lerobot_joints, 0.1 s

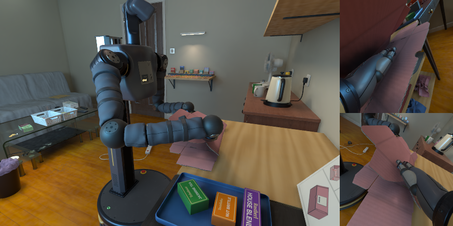R joints 40 37 -44 86 98 -86 -59, 455 -139 771, -26 13 -96, -8 99 15, 30, tips 55 104 74, 27 144 97, 4 154 102, -17 145 97, -40 123 85. L joints -13 16 -20 121 35 -52 -25, 388 44 707, 18 -28 -94, -67 66 -33, 30, tips 55 -104 74, 27 -144 96, 5 -153 102, -18 -145 97, -40 -123 85. Torso joints 620. Base. Camera 631 -799 1154, -41 86 -31, 91 43 -1
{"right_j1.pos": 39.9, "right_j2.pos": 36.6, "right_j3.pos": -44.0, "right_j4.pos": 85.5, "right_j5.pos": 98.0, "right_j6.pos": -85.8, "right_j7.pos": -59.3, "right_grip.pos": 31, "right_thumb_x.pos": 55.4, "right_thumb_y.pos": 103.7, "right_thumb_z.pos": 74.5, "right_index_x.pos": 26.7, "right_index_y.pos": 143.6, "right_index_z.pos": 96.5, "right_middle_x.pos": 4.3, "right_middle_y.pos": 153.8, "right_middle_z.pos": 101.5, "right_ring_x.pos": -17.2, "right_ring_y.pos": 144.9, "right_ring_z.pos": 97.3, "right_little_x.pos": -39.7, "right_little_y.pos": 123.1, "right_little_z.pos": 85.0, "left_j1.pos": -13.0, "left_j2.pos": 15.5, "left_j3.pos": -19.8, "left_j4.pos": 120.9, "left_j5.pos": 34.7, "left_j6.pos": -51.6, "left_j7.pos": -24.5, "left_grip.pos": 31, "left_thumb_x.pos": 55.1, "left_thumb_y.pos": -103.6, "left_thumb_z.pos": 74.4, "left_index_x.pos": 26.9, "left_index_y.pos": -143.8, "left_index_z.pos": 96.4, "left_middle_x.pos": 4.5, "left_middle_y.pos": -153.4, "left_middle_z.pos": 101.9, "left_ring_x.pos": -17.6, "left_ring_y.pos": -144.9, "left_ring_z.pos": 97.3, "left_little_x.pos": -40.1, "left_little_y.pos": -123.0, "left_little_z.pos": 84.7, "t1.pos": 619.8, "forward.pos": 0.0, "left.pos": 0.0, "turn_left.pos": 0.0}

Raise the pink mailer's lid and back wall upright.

{"right_j1.pos": 43.1, "right_j2.pos": 35.2, "right_j3.pos": -46.1, "right_j4.pos": 83.8, "right_j5.pos": 96.1, "right_j6.pos": -89.3, "right_j7.pos": -57.7, "right_grip.pos": 17, "right_thumb_x.pos": 55.4, "right_thumb_y.pos": 103.6, "right_thumb_z.pos": 74.5, "right_index_x.pos": 23.5, "right_index_y.pos": 133.3, "right_index_z.pos": 106.7, "right_middle_x.pos": 5.4, "right_middle_y.pos": 136.7, "right_middle_z.pos": 116.6, "right_ring_x.pos": -17.9, "right_ring_y.pos": 144.5, "right_ring_z.pos": 97.9, "right_little_x.pos": -39.8, "right_little_y.pos": 123.3, "right_little_z.pos": 84.7, "left_j1.pos": -11.4, "left_j2.pos": 15.3, "left_j3.pos": -20.3, "left_j4.pos": 120.0, "left_j5.pos": 33.9, "left_j6.pos": -55.3, "left_j7.pos": -23.3, "left_grip.pos": 16, "left_thumb_x.pos": 55.5, "left_thumb_y.pos": -103.0, "left_thumb_z.pos": 74.3, "left_index_x.pos": 26.1, "left_index_y.pos": -142.8, "left_index_z.pos": 96.5, "left_middle_x.pos": 5.4, "left_middle_y.pos": -143.1, "left_middle_z.pos": 112.1, "left_ring_x.pos": -17.5, "left_ring_y.pos": -139.1, "left_ring_z.pos": 103.5, "left_little_x.pos": -39.5, "left_little_y.pos": -123.4, "left_little_z.pos": 84.2, "t1.pos": 618.8, "forward.pos": 0.0, "left.pos": 0.0, "turn_left.pos": 0.0}
